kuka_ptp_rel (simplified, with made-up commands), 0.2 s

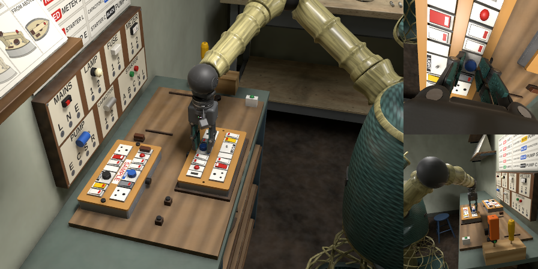R joints 122 31 66 112 -66 -75 -19, 640 -20 90, 0 1 -100, 100 2 0, 33. Torso joints 468. Camera 329 1011 965, 23 -75 -62, -96 -29 -1

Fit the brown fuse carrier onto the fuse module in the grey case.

PTP_REL {A1 0.81, A2 -0.05, A3 0.34, A4 -0.77, A5 1.11, A6 -0.84, A7 -0.76}
